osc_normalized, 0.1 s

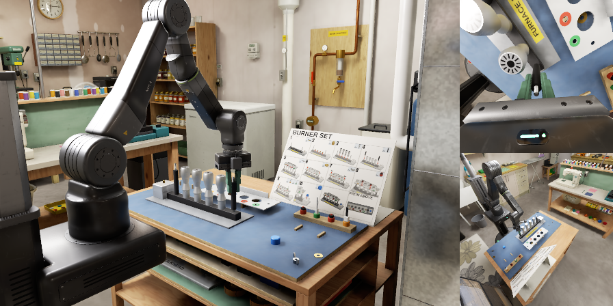R 523 -26 124, 0 0 -100, 88 -48 0, 17. Base. Camera -365 -853 524, 71 67 -22, 68 -73 -2

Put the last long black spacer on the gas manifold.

[0.002, 0.001, -0.015, 0.000, 0.000, 0.000, 0.77, 0.000, 0.000, 0.000]
